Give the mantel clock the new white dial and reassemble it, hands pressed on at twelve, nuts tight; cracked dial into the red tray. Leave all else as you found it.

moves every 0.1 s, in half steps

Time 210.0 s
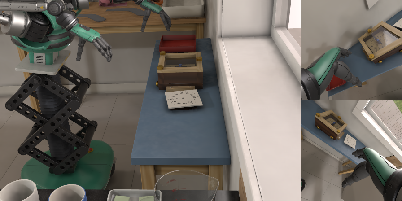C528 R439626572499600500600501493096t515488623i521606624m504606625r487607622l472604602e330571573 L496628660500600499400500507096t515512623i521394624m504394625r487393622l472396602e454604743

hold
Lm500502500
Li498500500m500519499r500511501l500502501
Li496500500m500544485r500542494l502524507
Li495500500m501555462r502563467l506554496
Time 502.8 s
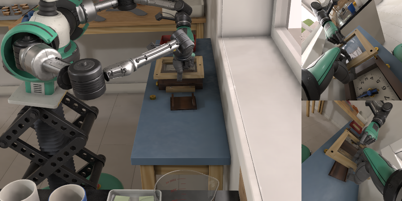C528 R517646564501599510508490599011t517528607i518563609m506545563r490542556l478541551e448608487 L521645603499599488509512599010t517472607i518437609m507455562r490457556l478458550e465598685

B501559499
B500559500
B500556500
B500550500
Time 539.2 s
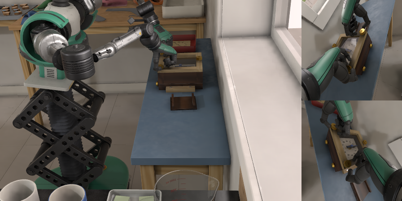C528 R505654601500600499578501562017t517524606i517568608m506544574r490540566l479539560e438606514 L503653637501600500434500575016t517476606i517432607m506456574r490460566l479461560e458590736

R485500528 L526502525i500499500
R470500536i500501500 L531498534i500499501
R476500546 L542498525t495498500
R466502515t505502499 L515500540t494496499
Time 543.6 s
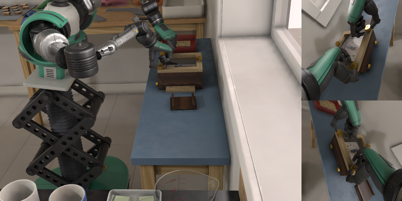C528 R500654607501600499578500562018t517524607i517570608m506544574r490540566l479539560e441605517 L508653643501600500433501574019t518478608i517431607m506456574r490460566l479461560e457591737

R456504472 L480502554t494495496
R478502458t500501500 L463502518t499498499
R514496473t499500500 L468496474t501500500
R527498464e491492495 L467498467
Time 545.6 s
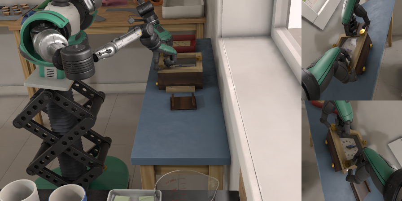C528 R505654601500600499578501562017t517525607i517569608m506544574r490540566l479539560e438606514 L503653637501600500433500575016t517476606i517432607m506456574r490460566l479461560e458590736

R483502530i500500499e508492504 L529502525i500500499
R471500534i500501500 L532500536i500498500e486502514
R478500545t505501500 L542500528t494498500
R469498516t505502499 L515500540t493496499
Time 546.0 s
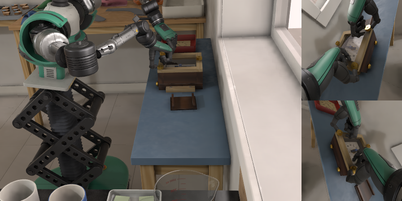C528 R499654607501600499578500562018t517524607i517569607m506544574r490540566l479539560e441604517 L508653643501600500433501575019t519478608i517431607m506456574r490460566l479461560e457591737

R456504472t503502498 L478502552t494494497
R478502458t500500499 L463500518t499498499
R515496472t499500500 L469496476t501500500
R527498464 L469498469
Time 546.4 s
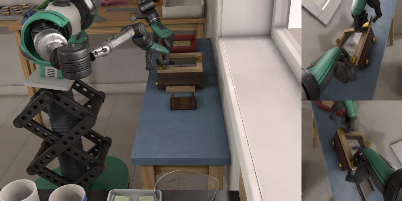C528 R498654602500600499578501563018t517525606i517572609m506544574r490540566l479539560e435605513 L503653646501600500433501574018t516475606i516426609m506456574r490460566l479461560e453592742

R523500452i499496499 L460502474t501501500i501504499
R535500486 L488502461i501508499e524484475
R550496531i500496499 L524500448i501509498
R522498542 L539498481i500504499
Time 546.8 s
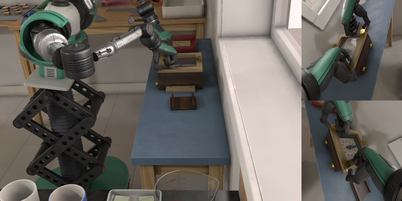C528 R505654601500600499578501562017t517525606i517569608m506544574r490540566l479539560e438605515 L503653637501600500433500575016t517476606i517432607m506456574r490460566l479461560e458589736

R482502528i500501500 L529502525i500499500
R471500534i500501500 L532500536
R479500546 L543500524t494498500
R469500516t505501499 L527502519t492496499
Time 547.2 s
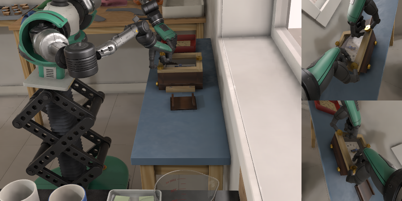C528 R499654607501600499578500562018t516524607i517569608m506544574r490540566l479539560e441605517 L507653642501600500433500574020t521479609i517431608m506456574r490460566l479461560e458591737

R456502472t503502499 L500502521t492494497
R481502459t500501500 L475500505
R515498472t499500500e491494495 L470496489t501500499
R527498464 L483498489t502501500
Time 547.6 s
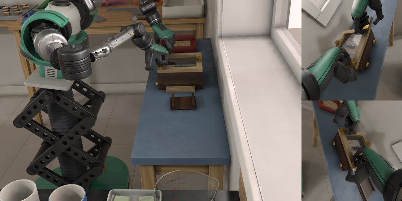C528 R496655603500600499577501564017t517525606i519569608m506544574r490540566l479539560e436605513 L504653643501600500433501574016t515475606i517431608m506456574r490460566l479461560e455592739

R530498449 Lt502501501
R555498469i497498499 L503504495
R577500501
R532504526i498495499
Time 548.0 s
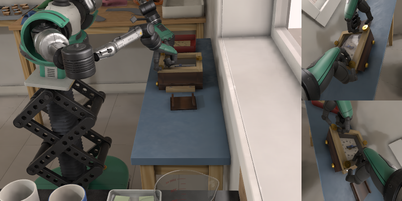C528 R506655601500600499578501562017t517524606i517569607m506544574r490540566l479539560e438605515 L504654642500600500433500575016t517475607i517430608m506456574r490460566l479461560e456591739

R481500527i500499500
R468496537
R480496548e525492518
R480498529t509501499
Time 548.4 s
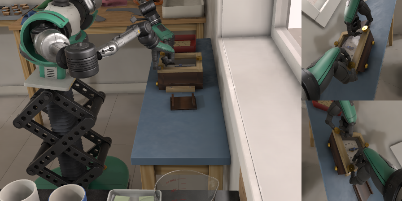C528 R502654604501600499579500562019t504522608i517569608m506544574r490540566l479539560e440605516 L504653641501600500434500575017t517475607i517431608m506456574r490460566l479461560e456591739

R474500503t513503498
R482500491t515504498
R505498481t506502499
R509500482t500500501
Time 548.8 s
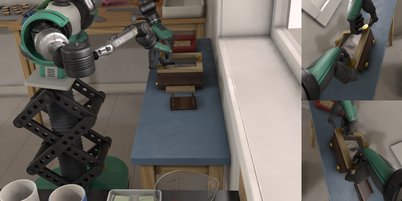C528 R500654603500600499578501562016t520526606i517569608m506544574r490540566l479539560e438605515 L504653643501600500433501574017t517475607i517431608m506456574r490460566l479461560e455592739

hold
Rt497499500
hold
hold
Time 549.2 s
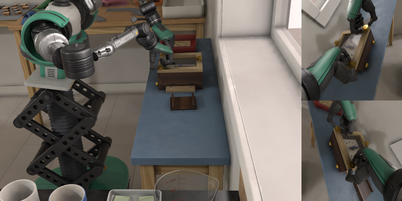C528 R500654602500600499578501562017t517525606i517569608m506544574r490540566l479539560e437605514 L504653643501600500433500575017t517475607i517431608m506456574r490460566l479461560e456592739

hold
hold
R500498500
hold
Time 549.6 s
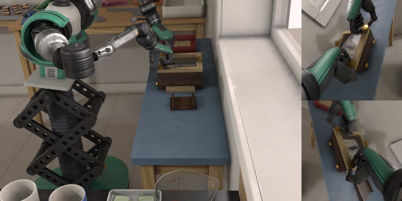C528 R500654602500600499578501562017t517525606i517569608m506544574r490540566l479539560e437605514 L504653643501600500433500575017t517475607i517431608m506456574r490460566l479461560e456592739

hold
hold
R500500500500464500500 L498500501500464500500
R501500502500430500500 L498500501500428500500e520500483
R501498502502432499500 L500496500499432498500
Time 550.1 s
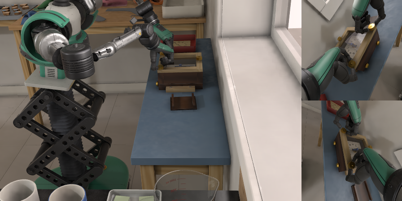C528 R500654602500600498561501579017t517525606i517569608m506544574r490540566l479539560e437606514 L504653643500600500417500556017t517475607i517431608m506456574r490460566l479461560e457591737

R501498502502464499500 L500498500500464497500
R500498500500490500500 L500496500502490499500
R498500501 L498500501
hold
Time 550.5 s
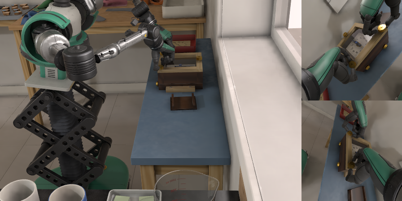C528 R500654602500600499548501588017t517525606i517569608m506544574r490540566l479539560e438607515 L504653643501600500410501543017t517475607i517431608m506456574r490460566l479461560e459591736

Rt500505500i500495500 Lt501495500i501505500
R499502498 L499502498
Li500505500
R500502500500502500500t500497500i501495500 L500500500500502500500t499502500i500505500
